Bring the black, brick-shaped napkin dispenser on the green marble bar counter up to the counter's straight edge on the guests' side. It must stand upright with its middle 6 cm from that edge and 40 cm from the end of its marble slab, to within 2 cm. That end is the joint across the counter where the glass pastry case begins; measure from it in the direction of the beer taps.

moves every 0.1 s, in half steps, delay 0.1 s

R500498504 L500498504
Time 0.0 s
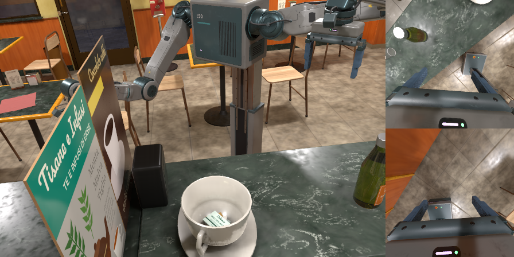C533 R378669518500600500425500566110e433647581 L584585447500600500425500566110e653554501

L482500514503502510500
L451502528507506523500
L411510545513512541500
L376516559518518552500
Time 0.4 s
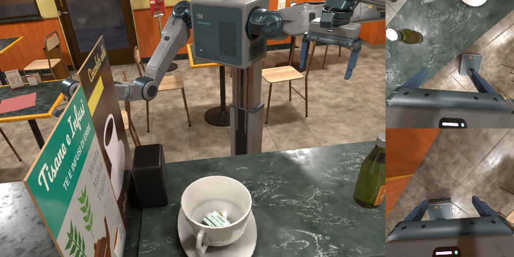C533 R378669518500600500425500566110e433647581 L580585449493600503426493567110e653555501

L353522570522522562500
L344522577524522568500
L343520581525522572500
L347516581525520576500
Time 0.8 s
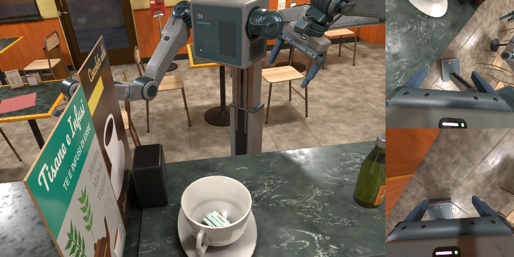C533 R378669518500600500425500566110e433647581 L556589460461590517443461572110e652558499

L354508578523516578500
L366496573522514580500e486628463
L384500554513510573500e480646468
L399514528499504563500
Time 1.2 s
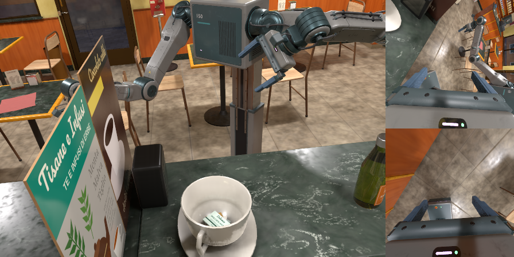C533 R378669518500600500425500566110e433647581 L532591471429562533474433569110e651573493

L400538504484494554500
L385560486472482554500
R498498502 L374564475464470555500
L372554471461462557500
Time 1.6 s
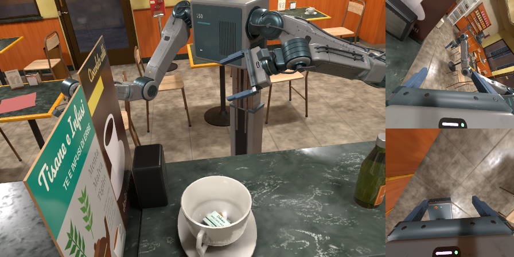C533 R378669518500600500425500566110e433647581 L514598471411539526493434575110e644604488

L380532470459454557500
L391510469457448558500
L409490465458442555500
L427476460460436553500
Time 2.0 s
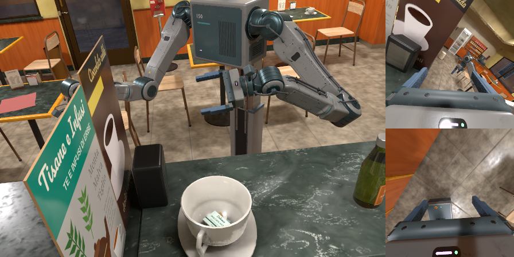C533 R378669517500600500425500566110e433647581 L494604465401509495491451587110e623643494

L444470454463430545500
L458470451468426536500
L467478444473422525500
L470488437481420512500
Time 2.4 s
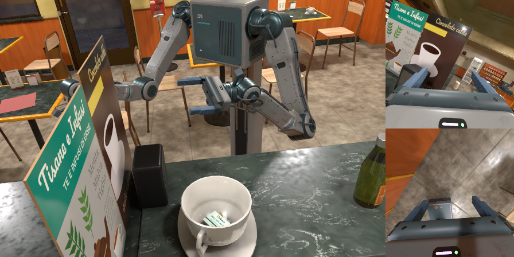C533 R378669518500600500425500566110e433647581 L484600457411480459467465588110e594670512

L469504427492420499500
L462520420504420485500
L453538415519422474500
L446550416534426464500
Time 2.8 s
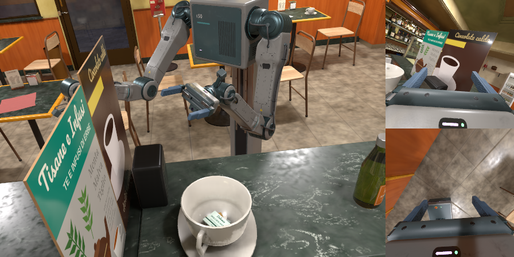C533 R378669518500600500425500566110e433647581 L478601445438478425431469566110e560678530

L443556424545432458500
L444556438553438453500
L452550453559444453500
L462542468563448454500
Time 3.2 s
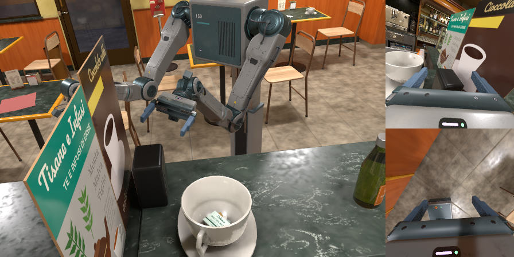C533 R377669518500600500425500566110e433647581 L468611432469511406407478528110e528669537

L478528483559452459500
L491514495550460466500
L500502502536470478500
L503498506521484487500
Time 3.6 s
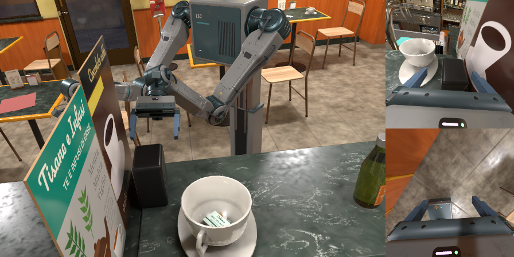C533 R377669518500600500425500566110e433647581 L464616428500545410400496498110e509653530

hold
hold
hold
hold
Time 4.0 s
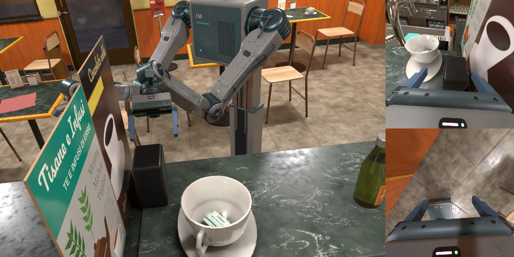C533 R378669518500600500425500566110e433648581 L464616429506550414400500493110e506649527

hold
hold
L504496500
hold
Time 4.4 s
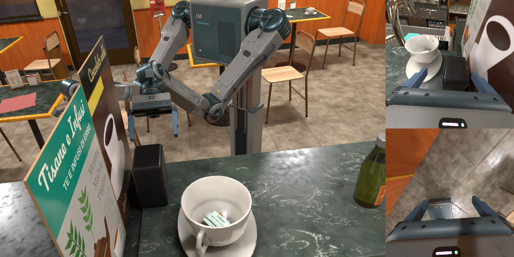C533 R377669518500600500425500566110e433647581 L464616429506550414400500493110e506649527

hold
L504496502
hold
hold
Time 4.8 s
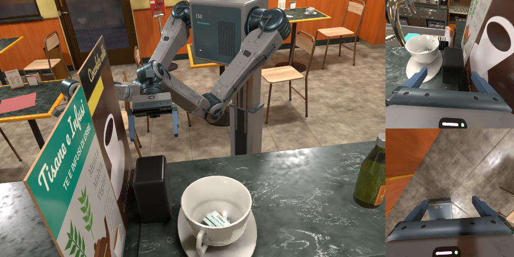C533 R378669518500600500425500566110e433647581 L464616429506550414400500493110e506649527

hold
L501496478
L498496452
L495498424
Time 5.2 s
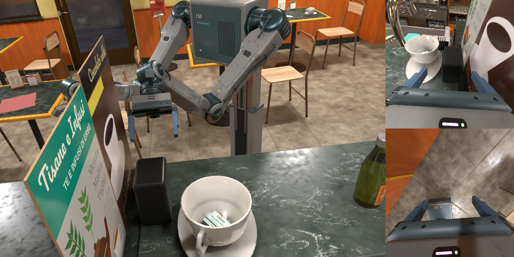C533 R377669518500600500425500566110e433647581 L464615427506550414400500493110e506648526

L493508412500502500500
L496530414
L499554428
L503576441
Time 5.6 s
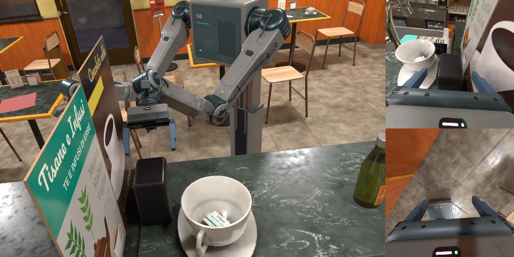C533 R377669518500600500425500566110e433647581 L463618413506550414400500493110e509644515

L506582453500502500481
L506572463
L505552473
L502528486
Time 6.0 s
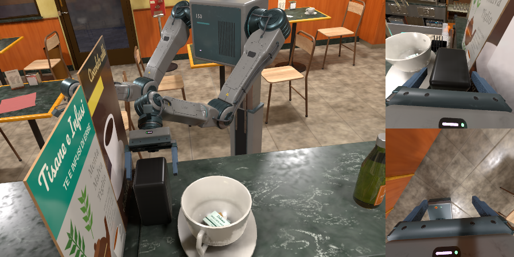C533 R378669518500600500425500566110e433648581 L463631405505550414400500494110e515647510

hold
hold
L502498504500500500471
hold
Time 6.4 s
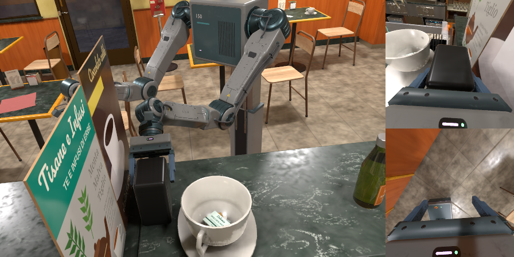C533 R378669518500600500425500566110e433648581 L463634403505550414400500494082e516647510

hold
hold
L502494502
L506480503
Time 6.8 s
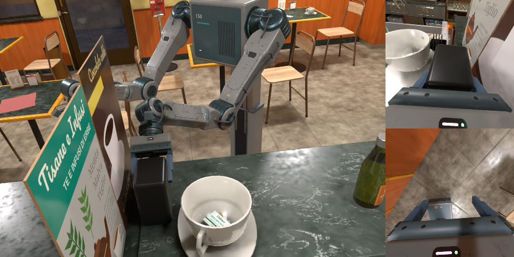C533 R378669518500600500425500566110e433648581 L463634403505550414400500494080e516647510

L511464507
L517450508
L518450512
L515460510
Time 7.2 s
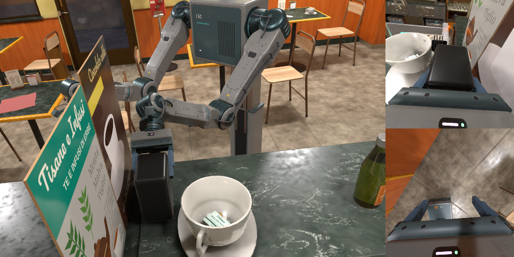C533 R377669517500600500425500566110e433648581 L464630404505551414400500494080e516647509

hold
hold
hold
hold
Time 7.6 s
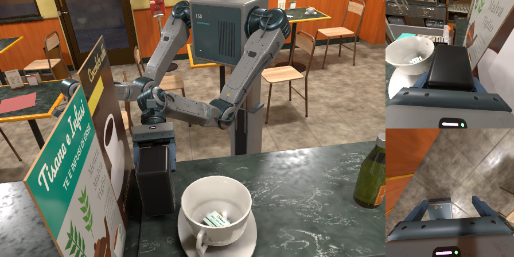C533 R378669518500600500425500566110e433648581 L466626405505550414400500494080e516646509

hold
hold
L503494506
L503492508
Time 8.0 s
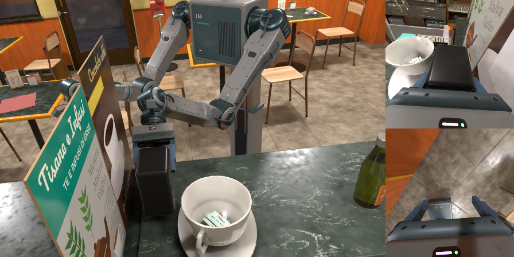C533 R378669518500600500425500566110e433648581 L466626404505550414400500494080e516646509

hold
hold
hold
L515494524
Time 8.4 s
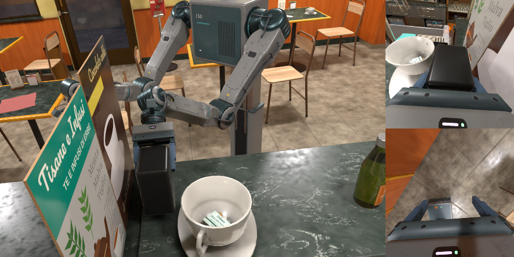C533 R378669518500600500425500566110e433648581 L466626405505550414400500494080e515646509

L528492549
L548492581
L561492601498498500500
L568492617
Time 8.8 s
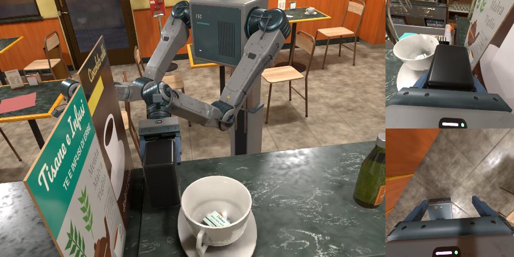C533 R377669517500600500425500566110e433648581 L470626413505550414400500494080e516650513

L575492618
L584494609
L598494595
L614496573
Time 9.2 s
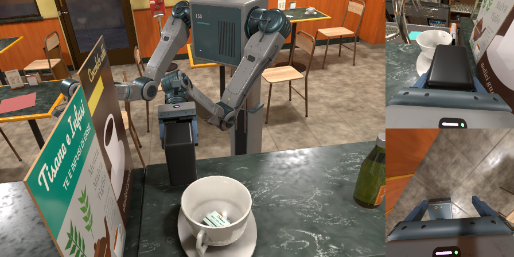C533 R377669518500600500425500566110e433648581 L483625432505550413400500494080e519661528

L627496551
L635496536
L640496527498498500500
L640494523
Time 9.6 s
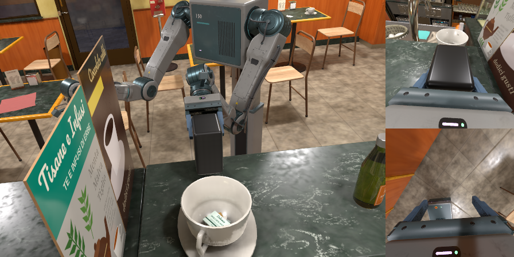C533 R377669518500600500425500566110e433647581 L503625440505550414400500494080e529669532

L640494523
L638494524
L638496524
L634504522
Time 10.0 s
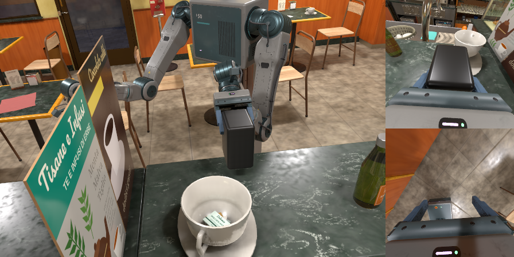C533 R378669518500600500425500566110e433647581 L526625444506549413400500493080e555675523

L627516521500498500500
L599532518
L566542514
L531542510
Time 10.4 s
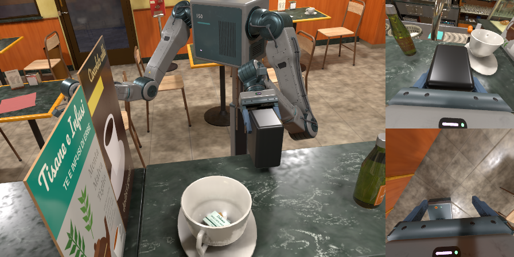C533 R378669517500600500425500566110e433647581 L545629447506549413400499493080e596669512

L511534507
L501520506
hold
hold
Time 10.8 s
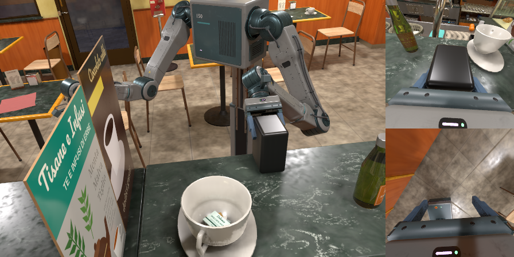C533 R378669518500600500425500566110e433647581 L548634447507549413400500493080e608667515

hold
hold
hold
L502502502500500500530
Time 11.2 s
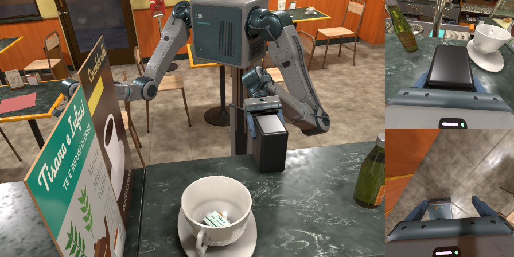C533 R378669518500600500425500566110e433647581 L548634447506549413400500493080e609667515

hold
hold
hold
hold
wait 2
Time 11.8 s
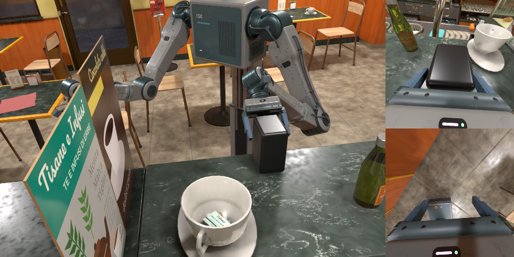C533 R378669518500600500425500566110e433647581 L548635447506550413400500493110e609667515

hold
hold
hold
hold
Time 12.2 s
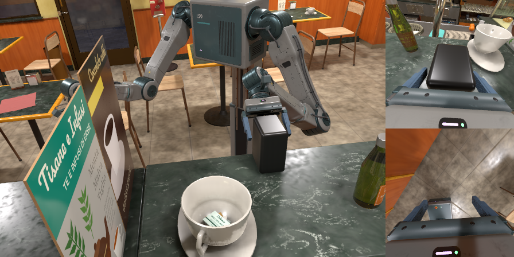C533 R378669518500600500425500566110e433647581 L548635447506549413400500493110e609667515

hold
hold
L498498502
hold
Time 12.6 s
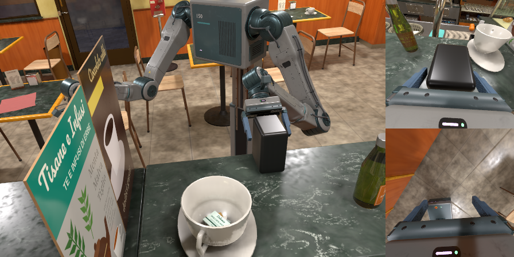C533 R378669518500600500425500566110e433647581 L548635447506549413400500493110e609667515

hold
hold
hold
L502470500496500500500
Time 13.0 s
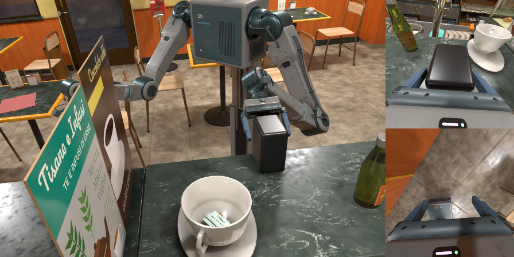C533 R378669518500600500425500566110e433647581 L548635447506549413400500493110e608668516

L502440498492500501500
L497404492486500500500
L487384490482500498500
L462380488478500499500
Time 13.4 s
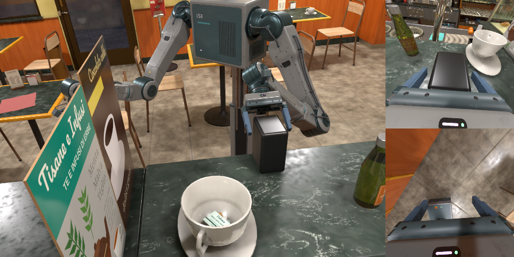C533 R378669518500600500425500566110e433647581 L548627446506546412400499493110e606665511

L437388492478500499500
L423404495482500498500
L425422499
L450448502
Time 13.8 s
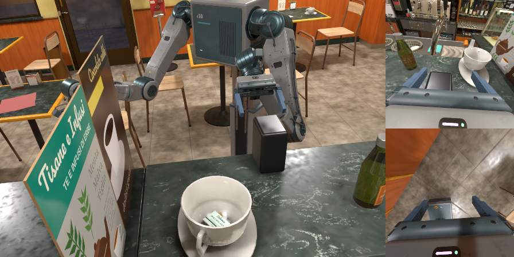C533 R378669517500600500425500566110e433647581 L540609444506536407400499493110e577668506

hold
L498488502
hold
hold
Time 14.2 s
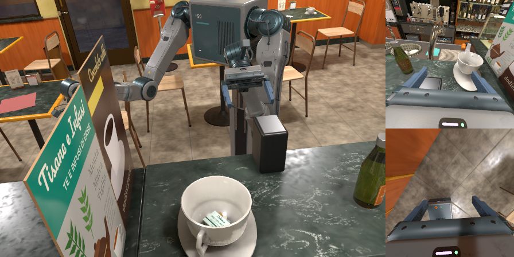C533 R377669518500600500425500566110e433647581 L533603444507534406400500493110e560668508

hold
L496498502
hold
hold
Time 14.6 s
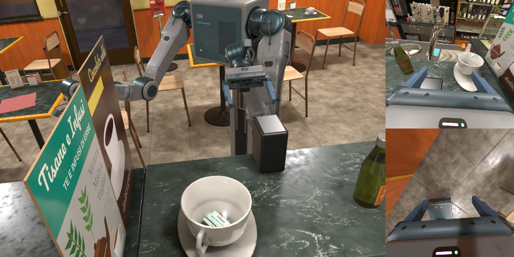C533 R378669518500600500425500566110e433647581 L533603444507534406400500493110e559668508

hold
hold
hold
hold
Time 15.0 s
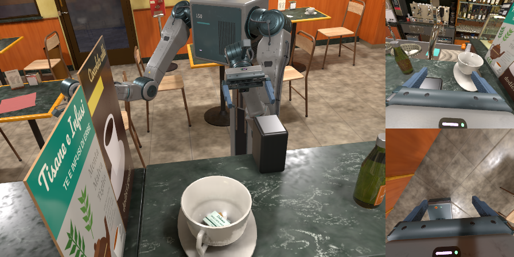C533 R378669518500600500425500566110e433647581 L533603444507534406400500493110e559668508

hold
hold
hold
hold
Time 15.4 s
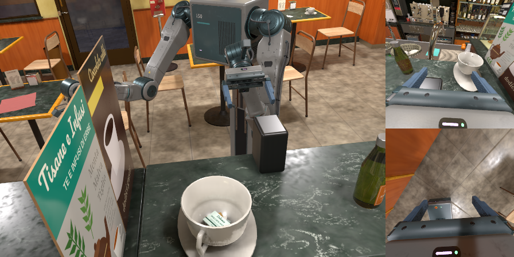C533 R378669518500600500425500566110e433647581 L533603444507534406400500493110e559668508

hold
hold
hold
hold
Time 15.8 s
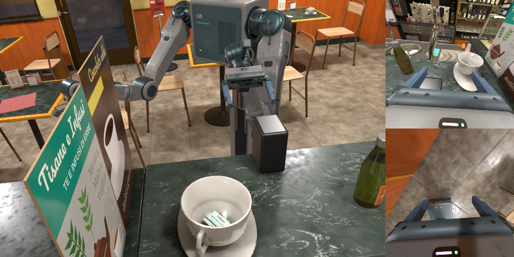C533 R378669518500600500425500566110e433647581 L533603444507534406400500493110e559668508

done
